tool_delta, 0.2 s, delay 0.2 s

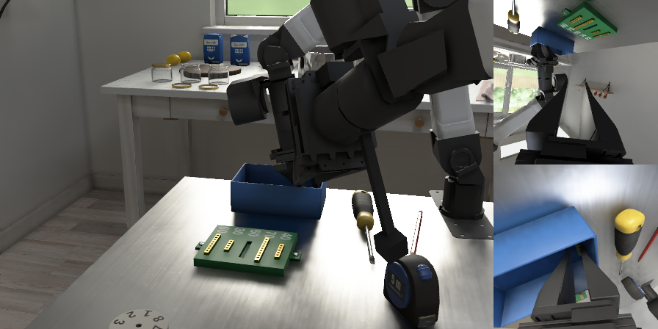R 112 355 888, 19 93 -32, 93 -27 -23, 15. L 69 214 593, -29 49 82, -95 -3 -32, 24. Camera 375, 0 32 95, 100 0 0

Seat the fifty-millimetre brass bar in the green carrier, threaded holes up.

R502499499503499500499
